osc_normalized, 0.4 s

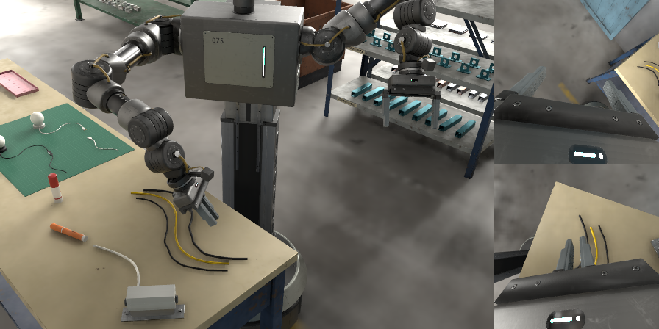R 583 17 968, -2 53 -85, 100 -2 -3, 13. L 356 491 1172, 60 6 -80, 9 -100 -1, 110. Camera 1527 261 1784, -82 -14 -56, -17 99 1

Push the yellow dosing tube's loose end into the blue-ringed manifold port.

[0.214, -0.049, -0.327, -0.107, -0.036, 0.052, 0.76, 0.000, 0.000, 0.000, 0.000, 0.000, 0.000, -1.00]
